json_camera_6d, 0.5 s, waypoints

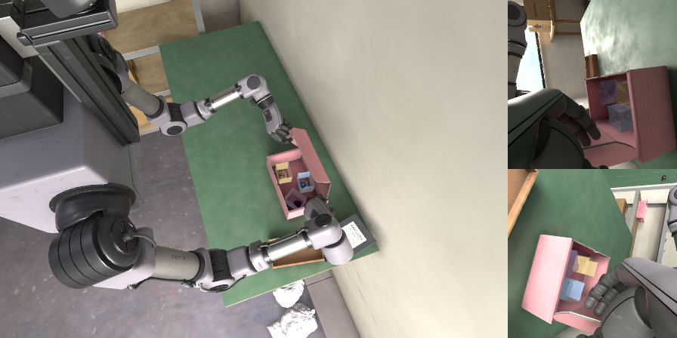R 235 125 920, 56 -24 79, -80 -41 44, 31, tips 15 24 124, 23 70 125, 5 70 125, -11 40 66, -27 38 59. L 134 -133 1052, 80 37 47, 21 -91 35, 32, tips 15 -23 124, 23 -70 125, 5 -70 125, -11 -40 66, -27 -37 59. Base. Camera 1057, -3 -44 -90
{"right": {"position": [0.235, 0.125, 0.920], "rotation": [-0.219, 0.881, 0.419, -0.798, -0.408, 0.442], "gripper": 0.031, "thumb": [0.015, 0.024, 0.124], "index": [0.023, 0.070, 0.125], "middle": [0.005, 0.070, 0.125], "ring": [-0.011, 0.040, 0.066], "little": [-0.027, 0.038, 0.059]}, "left": {"position": [0.134, -0.133, 1.052], "rotation": [-0.555, 0.184, 0.811, 0.210, -0.912, 0.351], "gripper": 0.032, "thumb": [0.015, -0.023, 0.124], "index": [0.023, -0.070, 0.125], "middle": [0.005, -0.070, 0.125], "ring": [-0.011, -0.040, 0.066], "little": [-0.027, -0.037, 0.059]}, "base": [0.000, 0.000, 0.000]}

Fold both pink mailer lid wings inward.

{"right": {"position": [0.235, 0.125, 0.920], "rotation": [-0.219, 0.881, 0.419, -0.798, -0.409, 0.442], "gripper": 0.021, "thumb": [0.015, 0.029, 0.124], "index": [0.023, 0.066, 0.125], "middle": [0.005, 0.063, 0.125], "ring": [-0.011, 0.040, 0.066], "little": [-0.027, 0.038, 0.059]}, "left": {"position": [0.134, -0.133, 1.052], "rotation": [-0.551, 0.198, 0.811, 0.201, -0.911, 0.359], "gripper": 0.021, "thumb": [0.015, -0.027, 0.124], "index": [0.021, -0.062, 0.125], "middle": [0.005, -0.063, 0.125], "ring": [-0.011, -0.040, 0.066], "little": [-0.027, -0.037, 0.059]}, "base": [0.000, 0.000, 0.000]}
